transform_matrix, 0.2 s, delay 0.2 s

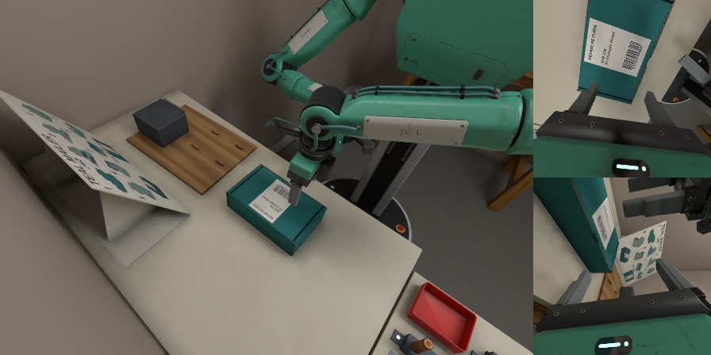R 482 -185 119, 91 -37 -19, 20 -2 98, 110. L 589 -112 138, 1 -1 -100, -100 -10 -1, 79. Base. Camera 956 38 626, -53 -36 -77, -63 78 6
right matrix: 0.365 0.197 0.910 0.482 0.929 -0.018 -0.369 -0.185 -0.056 0.980 -0.190 0.119; gripper: 0.110
left matrix: 0.099 -0.995 0.006 0.589 -0.995 -0.099 -0.008 -0.112 0.009 -0.005 -1.000 0.138; gripper: 0.079
base: 0.000 0.000 0.000

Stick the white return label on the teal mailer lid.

right matrix: 0.365 0.200 0.909 0.483 0.929 -0.017 -0.369 -0.184 -0.058 0.980 -0.192 0.119
left matrix: 0.313 -0.950 0.000 0.592 -0.950 -0.313 -0.007 -0.023 0.007 0.002 -1.000 0.180; gripper: 0.110
